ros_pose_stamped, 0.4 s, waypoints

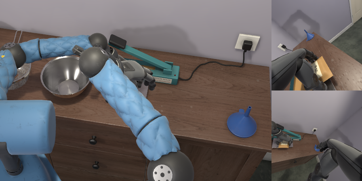R 428 60 429, 0 0 -100, 100 0 0, 96, tips 17 -13 122, 29 106 124, 6 107 125, -18 107 121. L 581 291 79, -1 -2 -100, -67 74 -1, 78, tips 17 1 123, 28 -93 125, 6 -94 124, -17 -93 121. Camera 45 -472 1303, 37 47 -80, 81 -58 3
right_pose: {position: {x: 0.4279, y: 0.0605, z: 0.4292}, orientation: {x: -0.708, y: -0.707, z: 0.002, w: 0.000}}
right_gripper: {position: 0.0960}
right_thumb: {thumb_x: 0.0168, thumb_y: -0.0127, thumb_z: 0.1219}
right_index: {index_x: 0.0291, index_y: 0.1059, index_z: 0.1235}
right_middle: {middle_x: 0.0056, middle_y: 0.1070, middle_z: 0.1246}
right_ring: {ring_x: -0.0180, ring_y: 0.1068, ring_z: 0.1211}
left_pose: {position: {x: 0.5809, y: 0.2911, z: 0.0795}, orientation: {x: 0.359, y: -0.933, z: 0.008, w: 0.009}}
left_gripper: {position: 0.0784}
left_thumb: {thumb_x: 0.0172, thumb_y: 0.0011, thumb_z: 0.1233}
left_index: {index_x: 0.0278, index_y: -0.0931, index_z: 0.1252}
left_middle: {middle_x: 0.0056, middle_y: -0.0944, middle_z: 0.1245}
left_ring: {ring_x: -0.0167, ring_y: -0.0931, ring_z: 0.1210}

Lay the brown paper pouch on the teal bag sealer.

right_pose: {position: {x: 0.4278, y: 0.0605, z: 0.4293}, orientation: {x: -0.708, y: -0.707, z: 0.001, w: 0.000}}
left_pose: {position: {x: 0.5874, y: 0.2955, z: 0.0772}, orientation: {x: 0.384, y: -0.923, z: 0.010, w: 0.005}}
left_gripper: {position: 0.0629}
left_thumb: {thumb_x: 0.0162, thumb_y: -0.0033, thumb_z: 0.1243}
left_index: {index_x: 0.0278, index_y: -0.0896, index_z: 0.1253}
left_middle: {middle_x: 0.0056, middle_y: -0.0934, middle_z: 0.1245}
left_ring: {ring_x: -0.0177, ring_y: -0.0923, ring_z: 0.1211}
